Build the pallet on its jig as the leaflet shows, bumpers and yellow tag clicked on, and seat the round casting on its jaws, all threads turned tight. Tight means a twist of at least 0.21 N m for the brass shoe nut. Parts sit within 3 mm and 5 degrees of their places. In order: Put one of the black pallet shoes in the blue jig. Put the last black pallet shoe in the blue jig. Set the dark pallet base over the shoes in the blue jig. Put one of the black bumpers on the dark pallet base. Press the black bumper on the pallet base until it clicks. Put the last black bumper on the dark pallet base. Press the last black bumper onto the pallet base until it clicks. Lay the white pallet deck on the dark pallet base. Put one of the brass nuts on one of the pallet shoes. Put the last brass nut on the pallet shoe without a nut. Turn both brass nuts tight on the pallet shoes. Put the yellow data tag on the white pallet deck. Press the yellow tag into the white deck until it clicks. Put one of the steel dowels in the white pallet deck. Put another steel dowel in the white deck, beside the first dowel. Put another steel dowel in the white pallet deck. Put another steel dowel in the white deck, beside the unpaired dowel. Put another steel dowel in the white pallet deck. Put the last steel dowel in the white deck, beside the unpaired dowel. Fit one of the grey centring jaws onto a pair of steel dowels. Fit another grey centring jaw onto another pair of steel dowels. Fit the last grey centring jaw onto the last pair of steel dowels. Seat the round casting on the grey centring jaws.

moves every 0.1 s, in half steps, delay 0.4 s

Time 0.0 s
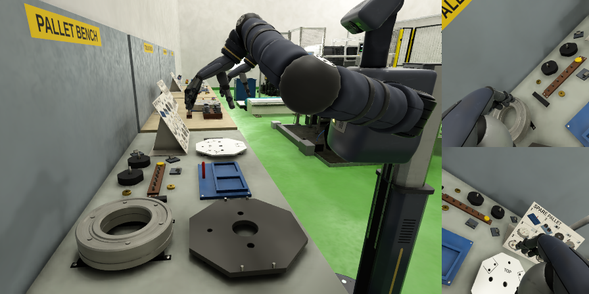C520 R516539543500600500401500510096t515488623i521606624m504606625r487607622l472604602e588533589 L491532435500600500600500490096t515512623i521394624m504394625r487393622l472396602e532511358

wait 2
R501500497498502501500
R502500495496502500500
R501500493491504500500
R501500488487508500500
R503500485484510499500e508492503
R504502482479510500500e513490502
R502500478477512499500e512498505
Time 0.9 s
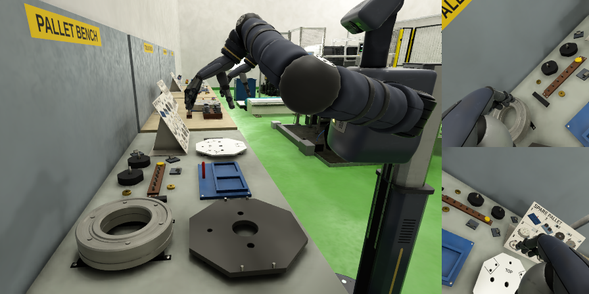C520 R516539542500600498401500511096t515488623i521606624m504606625r487607622l472604602e588533589 L491532435500600500600500490096t515512623i521394624m504394625r487393622l472396602e532511358

R503500476472514499500e514498504
R504498473470518498500e514496504
R507498471466520495500e516494505
R507496469461522494500e518494504
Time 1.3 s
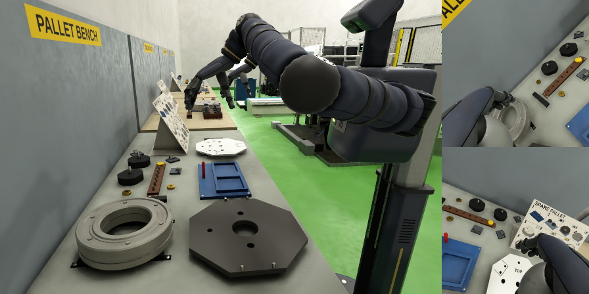C520 R516539538500599484402503519096t515488623i521606624m504606625r487607622l472604602e590533590 L491532435500600500600500490096t515512623i521394624m504394625r487393622l472396602e532511358

R507494467458524493500e518494504
R509492466456526489500e520494508
R509490466452528487500e521496505
R509486466447532485500e522496504
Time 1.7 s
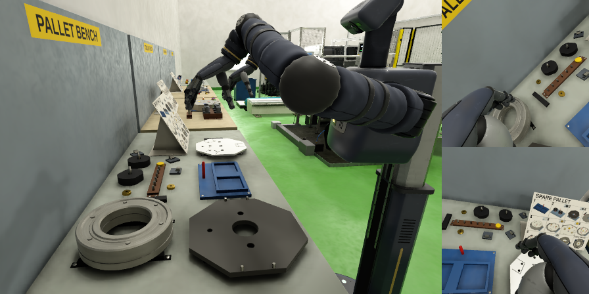C520 R517538531498592460406512531096t515488623i521606624m504606625r487607622l472604602e593532591 L491532435500600500600500490096t515512623i521394624m504394625r487393622l472396602e532511358

R508484464442534481500e523498506
R509482466438534476500e525496505
R510478463433534472500e527494504
R509472461428534466500e529494503 Le502498499
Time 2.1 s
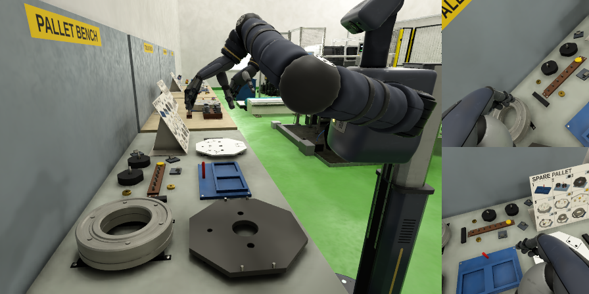C520 R519536522494573432415533542096t515488623i521606624m504606625r487607622l472604602e597531592 L491532435500600500600500490096t515512623i521394624m504394625r487393622l472396602e532511358

R506466461418536460500e529496503
R505456461407536452500e527500499
R498450465401532448500e524500499
R485450476400528451500e518502500
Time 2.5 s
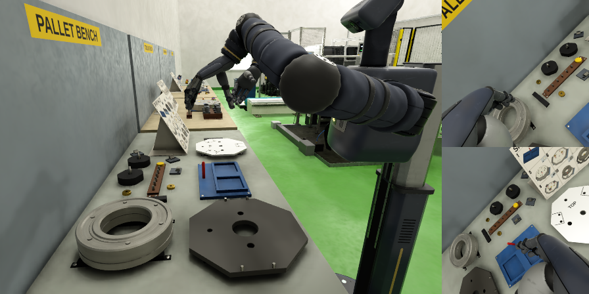C520 R521530513484535408437568537096t515488623i521606624m504606625r487607622l472604602e603530593 L491532435500600500600500490096t515512623i521394624m504394625r487393622l472396602e532511358

R474452493402526455500e516502501
R463458511406526459500e509502500
R451466528412530462500e503504501
R444478543416536460500e500502500 Le501500502
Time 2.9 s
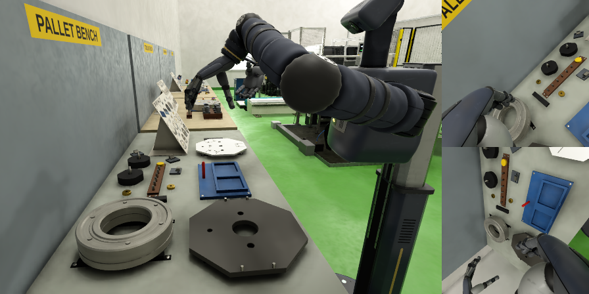C520 R520518505461478411473596488096t515488623i521606624m504606625r487607622l472604602e608529593 L491532435500600500600500490096t515512623i521394624m504394625r487393622l472396602e533511358

R440490554420538460500e496502500
R443498559428538461500
R448508556437536461500
R457508547444532462500
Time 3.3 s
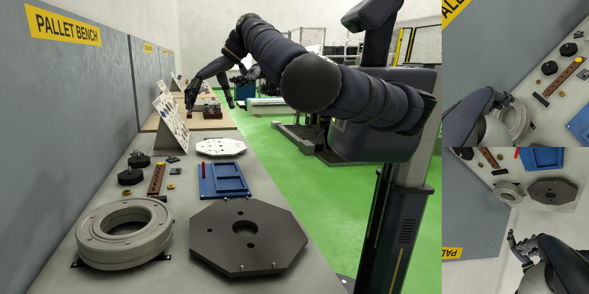C520 R509508510432445452492571430096t515488623i521606624m504606625r487607622l472604602e610530593 L491532435500600500600500490096t515512623i521394624m504394625r487393622l472396602e533510358

R467508536449526463500
R475508522456522464500
R483506511461516464500e472498499
R488508504463512463500e473498496
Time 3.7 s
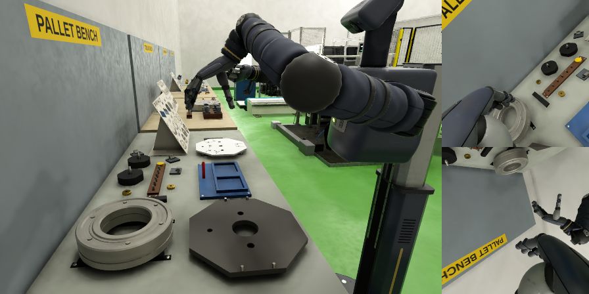C520 R496509525409458502484530406096t515488623i521606624m504606625r487607622l472604602e608530593 L491532435500600500600500490096t515512623i521394624m504394625r487393622l472396602e533510358

R496514500466512461500e472494494
R502518499470510459500
R507526501471508457500
R511534503471510457500
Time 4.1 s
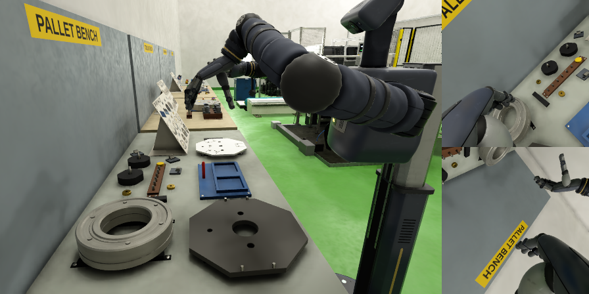C520 R491512530404489525474504404096t515488623i521606624m504606625r487607622l472604602e603529593 L491532435500600500600500490096t515512623i521394624m504394625r487393622l472396602e533511358

R515540508471512454500
R521546514472512451500
R527548517471514450500
R534548521471514450500
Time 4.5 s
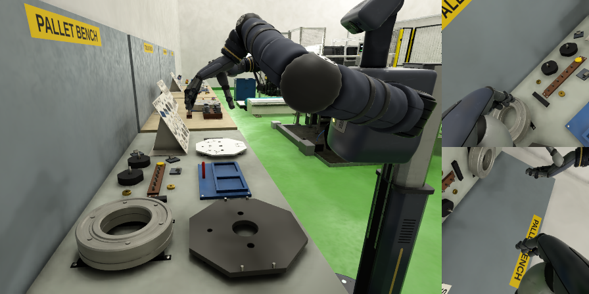C520 R492518531409527531466491406096t515488623i521606624m504606625r487607622l472604602e598527592 L491532435500600500600500490096t515512623i521394624m504394625r487393622l472396602e533511358

R538544521472514451500
R541542522473514453500
R542536519476514454500
R541532517478514457500
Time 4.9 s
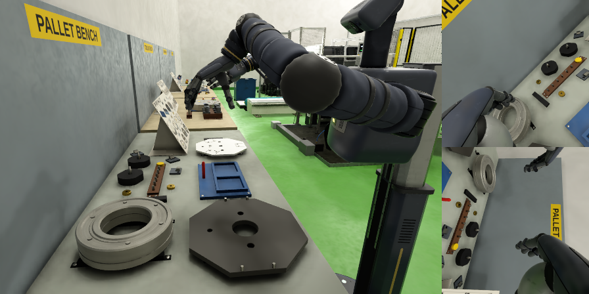C520 R498530534429564529452487413096t515488623i521606624m504606625r487607622l472604602e597526592 L491532435500600500600500490096t515512623i521394624m504394625r487393622l472396602e533511358

R541526514477514460500
R541520513479512464500e513494500
R537514510483508468500
R533510507486508473500
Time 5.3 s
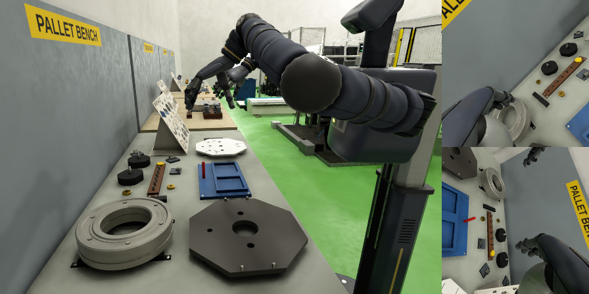C520 R508540538459589520440490421096t515488623i521606624m504606625r487607622l472604602e600526592 L491532435500600500600500490096t515512623i521394624m504394625r487393622l472396602e533511358

R528508506486506478500
R523506506488504481500
R518504504492504484500
R513502502494504489500
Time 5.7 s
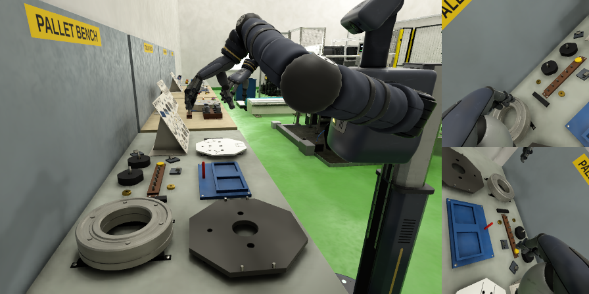C520 R517545540485599509432496427096t515488623i521606624m504606625r487607622l472604602e603526592 L491532435500600500600500490096t515512623i521394624m504394625r487393622l472396602e533511358

R506500499497502495500
R502500499499500498500
hold
R500500500
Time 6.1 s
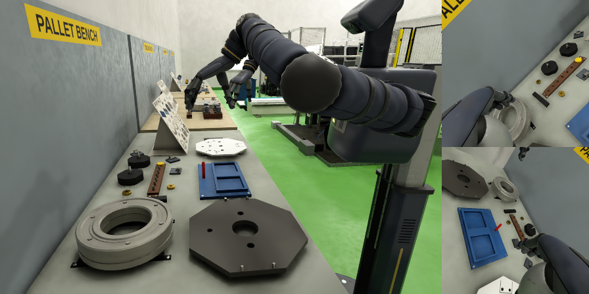C520 R523546541498600501429500430096t515488623i521606624m504606625r487607622l472604602e604526593 L491532435500600500600500490096t515512623i521394624m504394625r487393622l472396602e533511358

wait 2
B505500493
B514500481
R497500504 B524499466
R494504505 L492504506 B533499452
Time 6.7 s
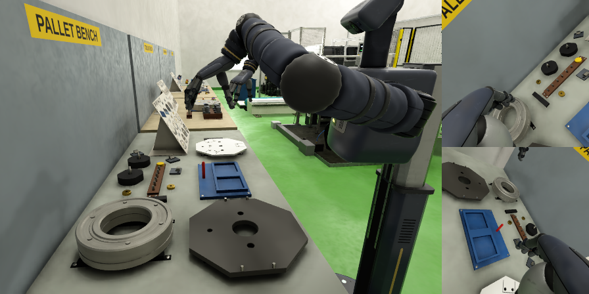C520 R523546541500600500428500430096t515488623i521606624m504606625r487607622l472604602e604526593 L491532435500600500600500490096t515512623i521394624m504394625r487393622l472396602e533511358

B541498442
B546497435
R502500504 L499500503 B550497430
B551497429
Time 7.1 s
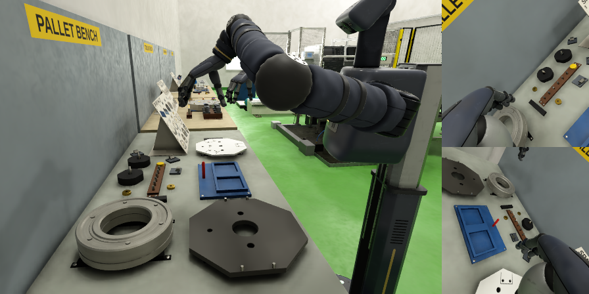C520 R523545549500600500423500436096t515488623i521606624m504606625r487607622l472604602e607526594 L483532446500600500598500483096t515512623i521394624m504394625r487393622l472396602e522511364

B550497430
B546497435
B540497443
B533498454
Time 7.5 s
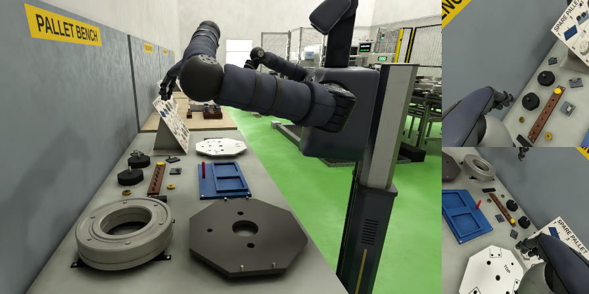C520 R524546572500600500412500453096t515488623i521606624m504606625r487607622l472604602e615527599 L463532480500600500593500463096t515512623i521394624m504394625r487393622l472396602e487511390

R503498496 B524499468
B514499482
R501496493 L501498493
R501496493 L503496492
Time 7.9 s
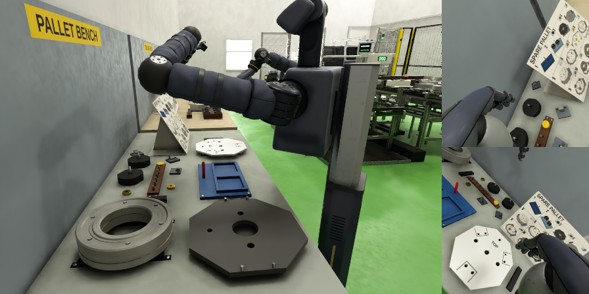C520 R530546594500600500404500471096t515488623i521606624m504606625r487607622l472604602e625527602 L452532515500600500584499446096t515512623i521394624m504394625r487393622l472396602e457511423

hold
hold
hold
hold
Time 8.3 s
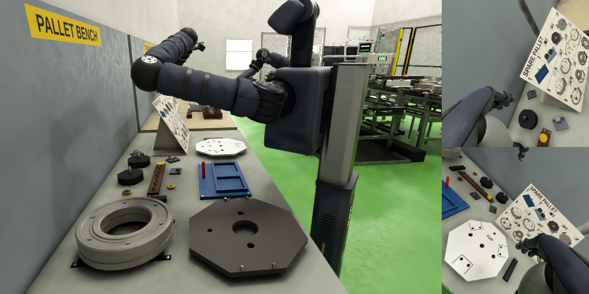C520 R531546599500600500403500475096t515488623i521606624m504606625r487607622l472604602e628527603 L450532523500600500582499442096t515512623i521394624m504394625r487393622l472396602e449511435

hold
L501500497
hold
hold
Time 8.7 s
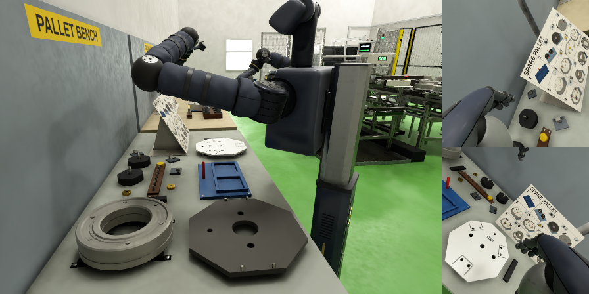C520 R531546598500600500403500475096t515488623i521606624m504606625r487607622l472604602e627526603 L451532523500600500582500442096t515512623i521394624m504394625r487393622l472396602e449511435

hold
Li501500500r500505501
Lm501500500r500528499l501515506
Li502500500m502500500r501560478l505546502
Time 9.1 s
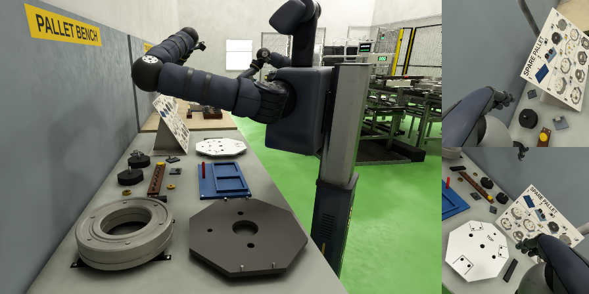C520 R531546598500600500403500475096t515488623i521606624m504606625r487607622l472604602e627526603 L451532522500600500581500442096t515512623i521394624m504394625r487393622l472396602e449511435

Lr502559452l507563478
Lr503535447l506548454
Lr502509466l503520458
Ll501502479
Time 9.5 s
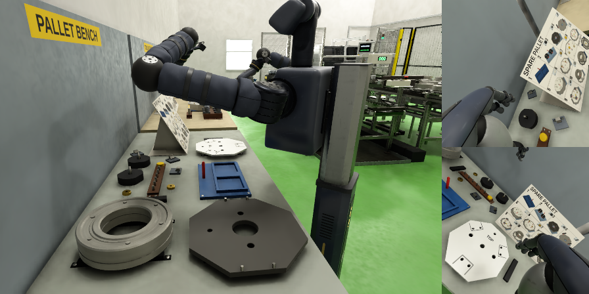C520 R531546598500600500403500475096t515488623i521606624m504606625r487607622l472604602e628526603 L451532523500600500581500442096t515512623i522395624m504394625r487411622l473404606e449511435

Ll500499493
L497502499r500500499l500499497
L491510500500502500500l500499497
L481524503500506500500
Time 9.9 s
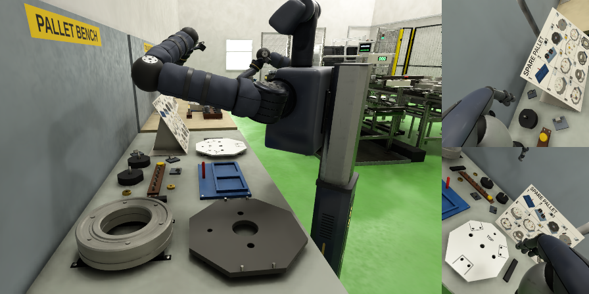C520 R531546598500600500403500475096t515488623i521606624m504606625r487607622l472604602e628526603 L451532523500600500582500442096t515512623i523394624m506394625r490460568l478462564e449511435

L466544504500510500500
L453560505500516500500
L442572506500522500500
L437582506500528500500
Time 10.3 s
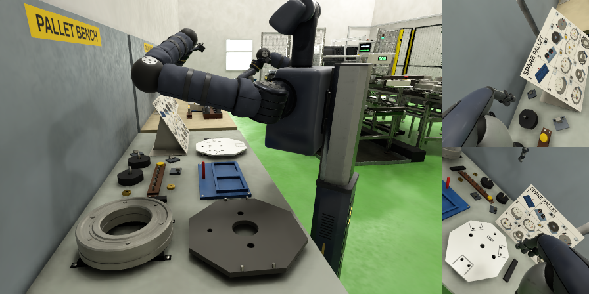C520 R532546598500600500403500475096t515488623i521606624m504606625r487607622l472604602e628526603 L449534523500600500581500441096t515512623i523394624m506394625r490460567l478461560e449511434

L436586507502532499500
L434584508502534499500e500544478
L432584508501534502500
L432584508501534502500
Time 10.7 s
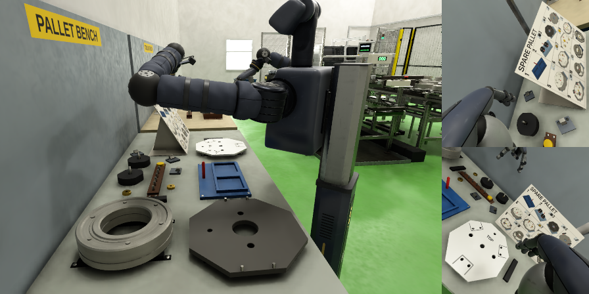C520 R531546598500600500403500475096t515488623i521606624m504606625r487607622l472604602e628526603 L438548524500600499572499430096t515512623i523394624m506394625r490460566l478461560e447520430

L434586508503532501500
L437582508503528501500
L443574507500524500500
L451562505500518500500
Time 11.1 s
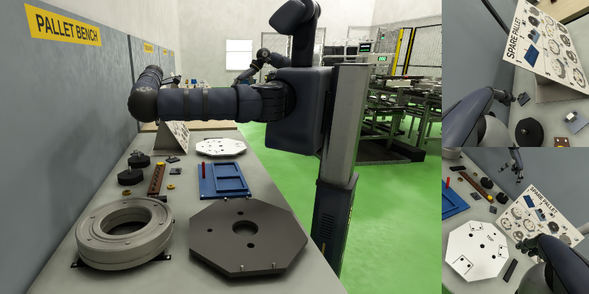C520 R531546598500600500403500475096t515488623i521606624m504606625r487607622l472604602e627527603 L424566526500600499551499414096t515512623i523394624m506394625r490460566l478461560e447530426

L464546505503512501500
L479528502503506501500
L491512500
hold
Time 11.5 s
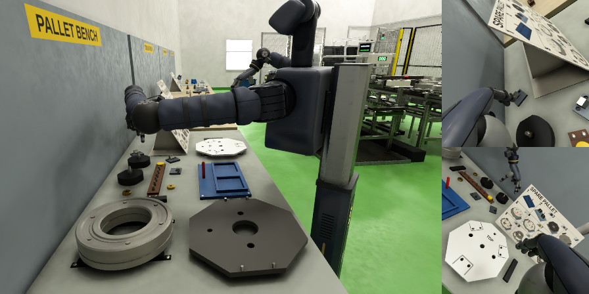C520 R531546598500600500403500475096t515488623i521606624m504606625r487607622l472604602e627527603 L410584527501600499533499406096t515512623i523394624m506394625r490460566l478461560e447540430

L500500500
hold
hold
L500508500
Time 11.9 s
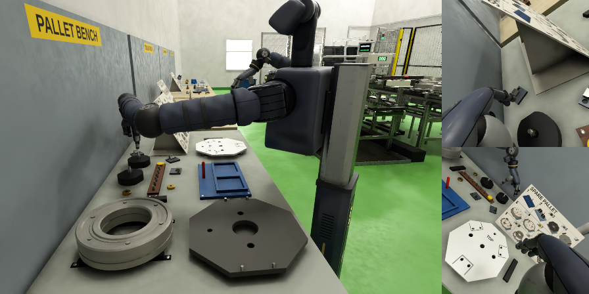C520 R531546598500600500403500475096t515488623i521606624m504606625r487607622l472604602e627527603 L406589527501600500529500404096t515512623i523394624m506394625r490460566l478461560e448543433

L499518498
L499532498498502501500e501506502
L497542499
L498550501
L500554500
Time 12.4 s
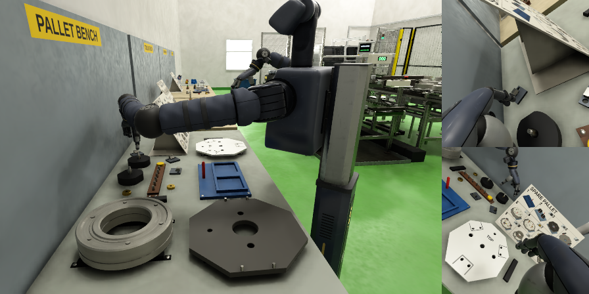C520 R531546598500600500403500475096t515488623i521606624m504606625r487607622l472604602e627527603 L406590527500600500529500404096t515512623i523394624m506394625r490460566l478461560e448544434

L500548500
L500540500
L502528499
L502518499
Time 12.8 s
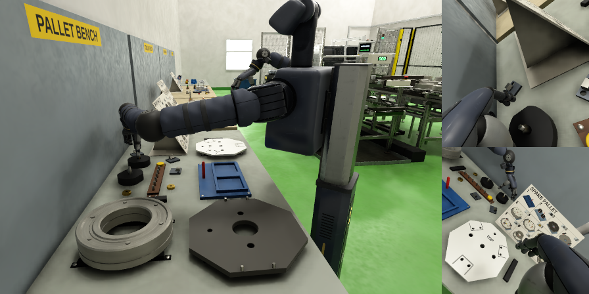C520 R531546598500600500403500475096t515488623i521606624m504606625r487607622l472604602e627527603 L406600527500600499528499404096t515512623i523394624m506394625r490460566l478461560e448547434

L500508500
hold
L500500500
Lt500496501i501507501m500504500
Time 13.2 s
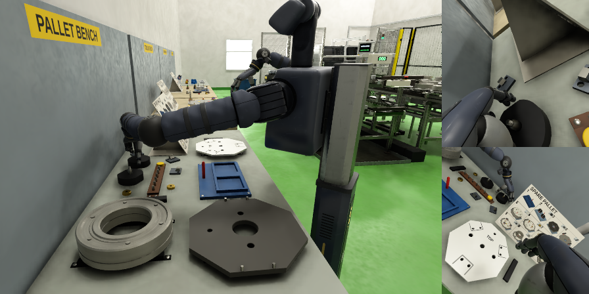C520 R531546598500600500403500475096t515488623i521606624m504606625r487607622l472604602e627527603 L406608527500600499528499404096t515512623i523394624m506394625r490460566l478461560e449551435

Lt500488501i501515501m500512500
Lt500489501i500514501m500512500
Lt500488500i500502500m500512500
Lt500491502i499503501m500501500r500499499
Lt501472502i499513502m500509500r500500497l501500498
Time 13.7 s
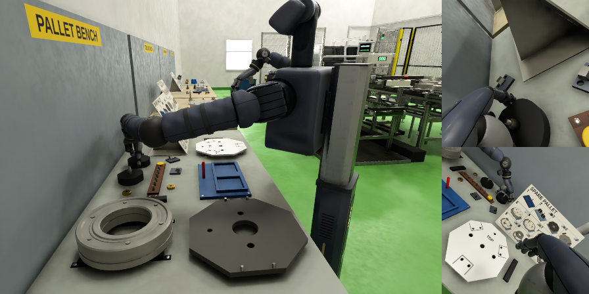C520 R531546598500600500403500475096t515488623i521606624m504606625r487607622l472604602e627527603 L406609527500600499528499404096t515510624i524399625m506396625r490460566l478461560e449552435

Lt502455498i498524501m500519499
Lt502450495i498526500m500523498r500500497l501499497
Lt502451493i498528499m500524497r500500497
Lr500500497l501500498
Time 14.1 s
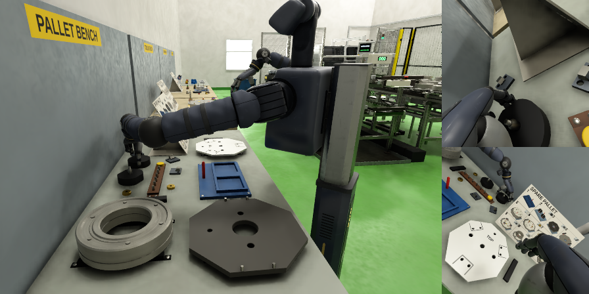C520 R531546598500600500403500475096t515488623i521606624m504606625r487607622l472604602e627527603 L406609527500600499528500404085t515503624i524404625m506404625r490460566l478461559e449552435

Lr500500497l500500498
Lr500500497l500500498
hold
L500498500r500499497l500499498
L500490500
L504478498500502500500
